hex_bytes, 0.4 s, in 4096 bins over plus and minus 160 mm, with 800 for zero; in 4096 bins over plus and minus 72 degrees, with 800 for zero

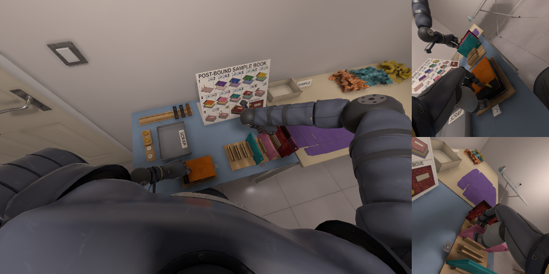R 305 630 355, 18 98 -4, 95 -17 26, 16, tips 15 31 124, 24 62 125, 6 63 125, -10 40 66, -21 39 59. L -108 687 152, 16 96 22, -95 22 -24, 21, tips 15 -22 125, 15 -73 126, 7 -44 71, -10 -40 63, -22 -40 57. Base. Head 13 63. Camera 736, 0 89 45, 100 0 0

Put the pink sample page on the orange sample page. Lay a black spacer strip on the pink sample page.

800800800800800800D308008008008008008008008008008008008008008008007CE7CB729800800800C9080080080080081A7FF7F37F981B80180682480980680E800800800800800
